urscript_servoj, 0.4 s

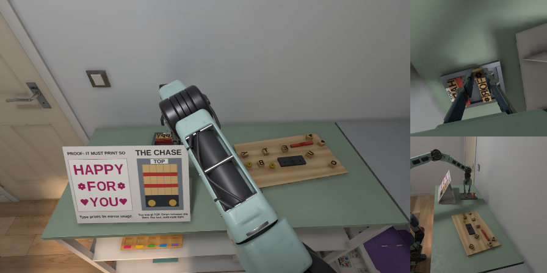R joints -29 69 -18 53 19 60 107, 646 243 875, 0 0 -100, -100 6 0, 29. Torso joints 428. Base. Camera 1 133 1567, 71 -2 -71, -3 -100 0
servoj([-0.5132, 1.2039, -0.3106, 0.9298, 0.3315, 1.0553, 1.8640])
rq_move(202)
set_torso([0.428])
set_base([0.000, 0.000, 0.0000])

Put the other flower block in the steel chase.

servoj([-0.5089, 1.2417, -0.3059, 0.8929, 0.3319, 1.0585, 1.8634])
rq_move(212)
